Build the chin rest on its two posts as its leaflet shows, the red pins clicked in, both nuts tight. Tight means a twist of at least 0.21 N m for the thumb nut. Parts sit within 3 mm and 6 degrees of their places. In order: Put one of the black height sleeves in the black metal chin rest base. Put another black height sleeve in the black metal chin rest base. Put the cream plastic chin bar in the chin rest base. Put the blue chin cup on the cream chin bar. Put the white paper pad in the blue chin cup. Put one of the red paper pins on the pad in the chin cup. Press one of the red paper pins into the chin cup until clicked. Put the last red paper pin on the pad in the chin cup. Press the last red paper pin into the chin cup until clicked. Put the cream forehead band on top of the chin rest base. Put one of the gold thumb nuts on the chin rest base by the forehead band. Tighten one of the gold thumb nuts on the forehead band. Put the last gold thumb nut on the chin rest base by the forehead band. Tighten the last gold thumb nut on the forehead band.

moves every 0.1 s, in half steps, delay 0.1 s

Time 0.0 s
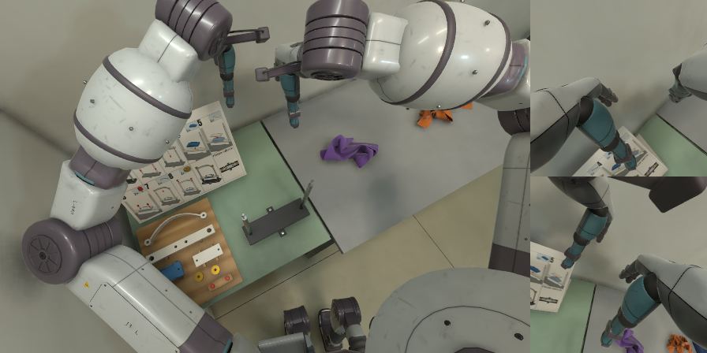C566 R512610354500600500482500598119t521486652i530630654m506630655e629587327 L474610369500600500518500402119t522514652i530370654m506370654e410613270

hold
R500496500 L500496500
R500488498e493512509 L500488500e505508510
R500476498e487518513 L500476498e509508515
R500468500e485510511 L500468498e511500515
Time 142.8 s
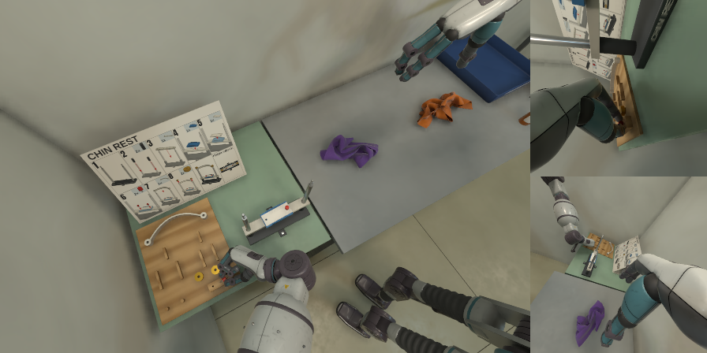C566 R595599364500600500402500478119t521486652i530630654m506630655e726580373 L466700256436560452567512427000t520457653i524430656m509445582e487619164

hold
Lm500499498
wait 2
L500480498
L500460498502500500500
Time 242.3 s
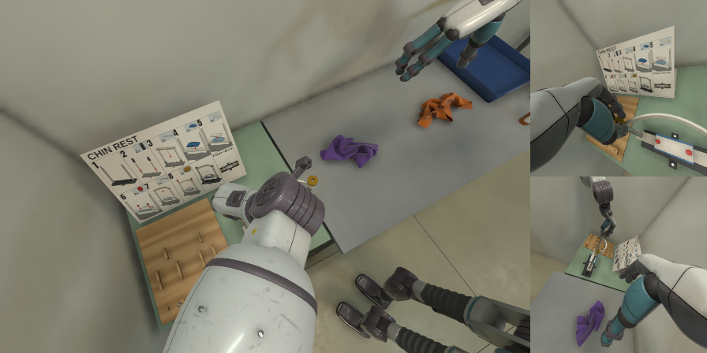C566 R595599364500600500402500478119t521486652i530630654m506630655e726580373 L484641291505600498594495465013t527459653i534427654m507424654e479557174

hold
hold
Lt491473489
L496500496500506500500
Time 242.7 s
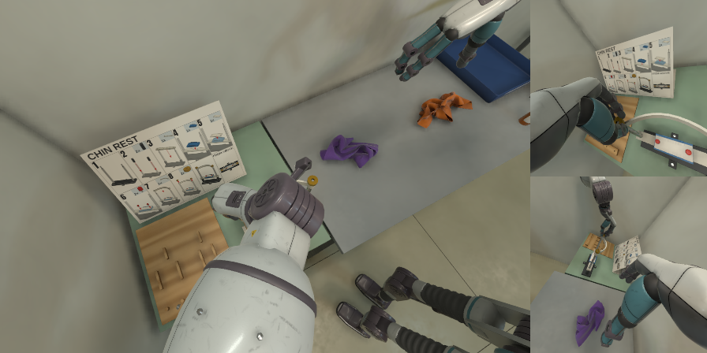C566 R595599365500600500402500478119t521486652i530630654m506630655e726580373 L484641291505600498594495465013t527459653i533427654m507424654e479558173

L498500496500536500500t490473489
L498498496500562500500e509510439
L496498496500548500500t489474490
hold
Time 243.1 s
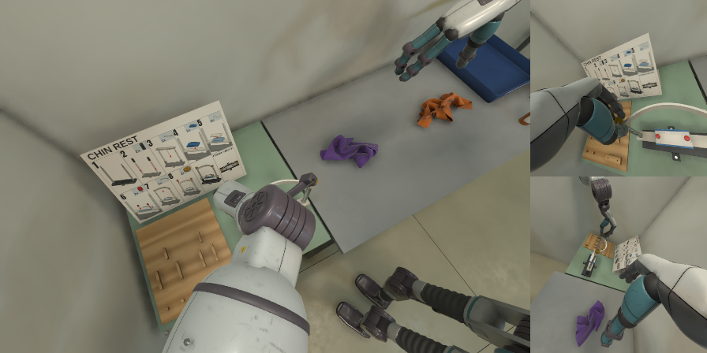C566 R595599364500600500402500478119t521486652i530630654m506630655e726580373 L485641291504600496579495439013t527459653i533426654m507424654e480559166

L494498497502504498500t487474489
hold
hold
Lt485474489i499512496m501512495
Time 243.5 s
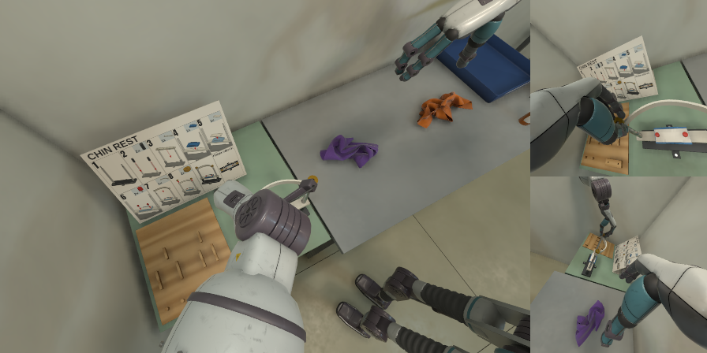C566 R595599365500600500402500478119t521486652i530630654m506630655e726580373 L485641291504600496578494438013t527459653i533427654m507424654e480559165

L496500496500508500500
L496500496500536500500e506502471
L496498496500562500500
L494498497500548500500
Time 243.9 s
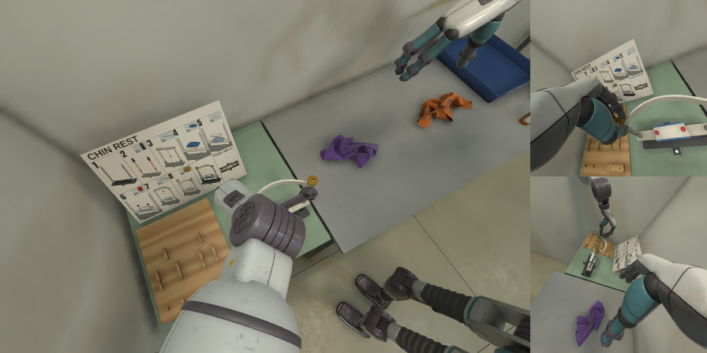C566 R595599365500600500402500478119t521486652i530630654m506630655e726581374 L485641290503600495562494422013t528459653i534427654m507423654e481560161

L494498499502520498500
L496500500
hold
hold
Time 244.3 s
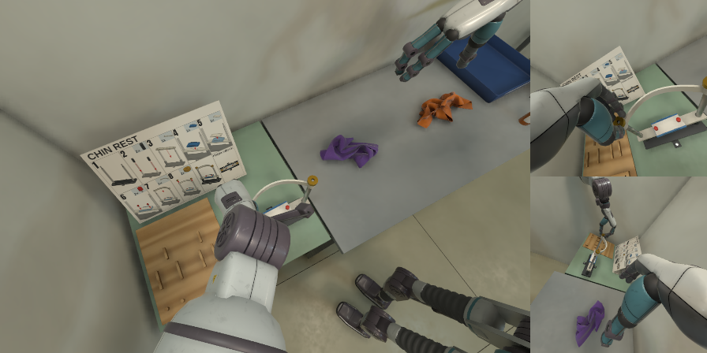C566 R595599364500600500402500478119t521486652i530630654m506630655e726581374 L484641290503600496556495417015t518460653i535425655m508424654e482560159

hold
Lt496480493i497510496m500509496
Lt498493498i499504499m500503499
Lt500501500i500499500m500499500
hold
Lt499500500i500499500m500499500
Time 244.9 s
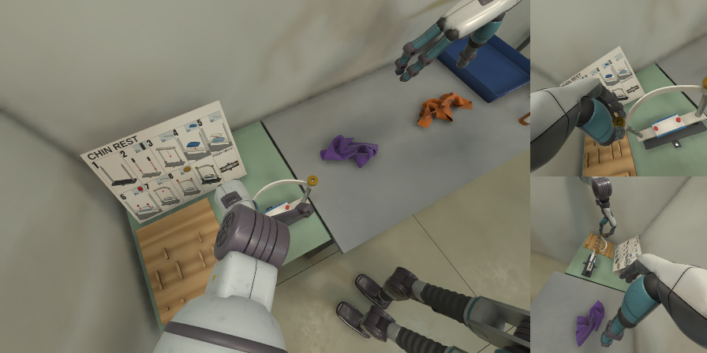C566 R595599364500600500402500478119t521486652i530630654m506630655e726581374 L484641290503600496556495417018t519462653i535424655m508423654e482560159

Lt499500500i500499500m500499500
Lt499502499i500497500m500497500
Lt500503499i500493500m501494500
Lt501503500i499495500
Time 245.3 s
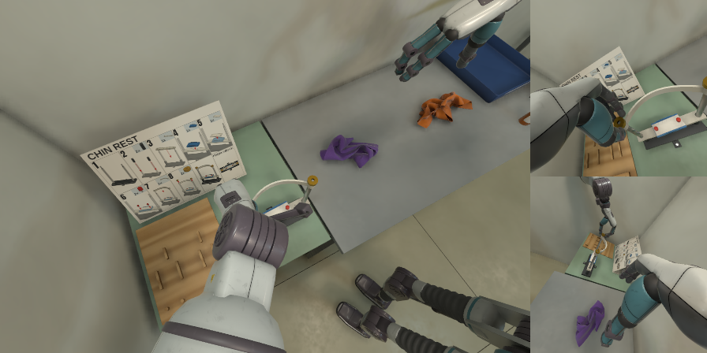C566 R595599364500600500402500478119t521486652i530630654m506630655e726581374 L484641290503600496555494417024t518465653i535421655m508420654e482560159

Lt502502500m501498500
Lt502502501i499498500m501499500
L500498500t502505500i500495500m500496500
L502492500t501505500i500494500m500495500
L502474498t501504500e504486500
